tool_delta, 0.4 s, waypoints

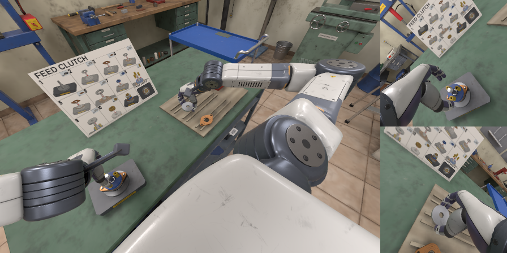R -10 463 493, 0 100 0, -72 -1 70, 51, tips 14 12 124, 24 79 125, 6 78 125, -10 43 56, -22 42 51. L -259 419 158, -2 100 1, 62 2 -78, 66, tips 15 -6 124, 24 -87 125, 7 -87 125, -10 -40 66, -21 -39 59. Base. Camera 549, 0 78 62, 100 0 0

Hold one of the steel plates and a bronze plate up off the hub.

R394441514501500496485t501519497i499491499m500490498r500499500l501499501 L500500500500500500500t500500500m500500500r500500500l500499499 B500500500
